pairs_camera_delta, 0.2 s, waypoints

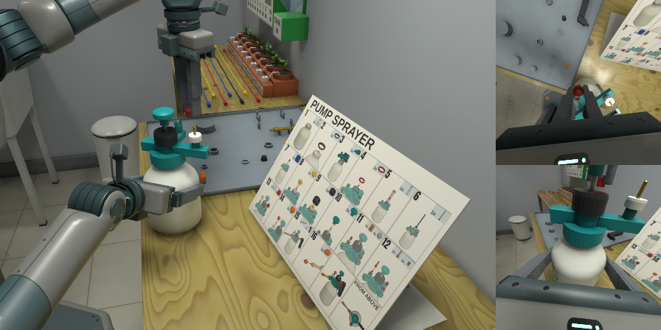R -165 43 905, 29 -9 95, 95 16 -27, 117. L -122 -122 889, 1 86 52, 68 37 -63, 25. Base. Camera 593, 0 -86 -51

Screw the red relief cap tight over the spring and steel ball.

R: position x=+0 y=+0 z=+0 rotation rx=+0.0 ry=+0.0 rz=+0.2 grip=-10 | L: position x=-26 y=+4 z=-13 rotation rx=-0.1 ry=-19.4 rz=-11.5 grip=-6 | base forward=+0 left=+0 turn_left=+0.0
